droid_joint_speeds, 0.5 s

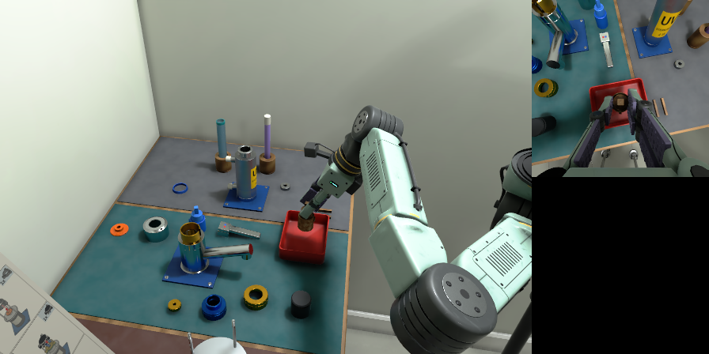R joints -74 100 70 140 -86 -85 109, 628 9 933, 46 1 -89, 3 -100 0, 23. Torso joints 618. Camera 414 727 1583, 32 -73 -61, -92 -40 0

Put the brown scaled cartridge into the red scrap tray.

[0.00, -0.05, 0.18, 0.06, 0.17, 0.07, -0.05, 1.00, -0.002]
